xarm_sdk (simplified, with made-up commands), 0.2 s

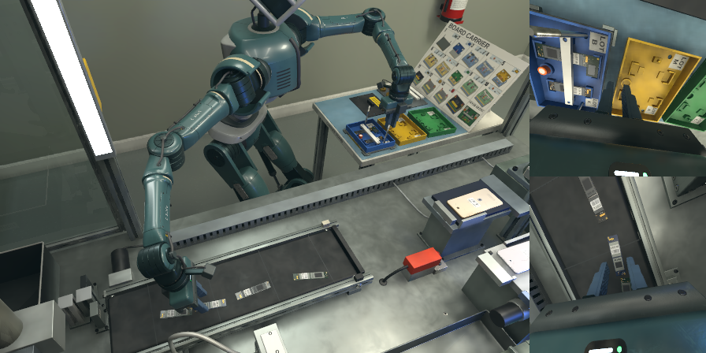R 214 -751 33, 27 20 -94, 59 -80 -1, 32. L 478 183 21, 1 -1 -100, 70 71 0, 16. Base. Camera 555 -1099 894, -31 65 -69, 90 43 -1
right.set_servo_cartesian([214.3, -750.8, 33.2, -179.7, -19.6, 36.3])
right.set_gripper_position(247)
left.set_servo_cartesian([478.2, 183.3, 21.0, -179.9, 0.7, 135.2])
left.set_gripper_position(122)
base.move(0.0, 0.0, 0.0)

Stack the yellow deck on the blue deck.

right.set_servo_cartesian([214.3, -750.8, 32.6, -179.7, -19.6, 36.3])
left.set_servo_cartesian([478.3, 183.2, 13.5, -180.0, 0.2, 135.2])
base.move(-0.2, 0.0, 0.0)
